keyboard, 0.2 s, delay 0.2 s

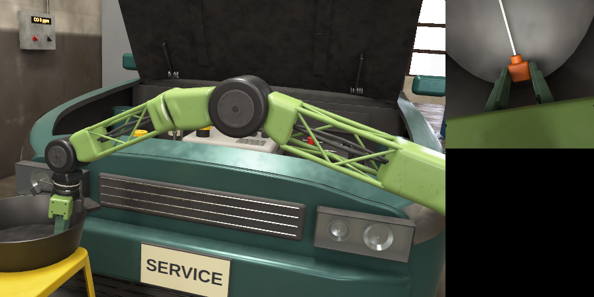R -392 528 1000, -12 99 -1, -9 0 100, 36. Base. Camera 1193, 2 24 97, 100 -6 0

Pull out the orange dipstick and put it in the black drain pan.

> x2
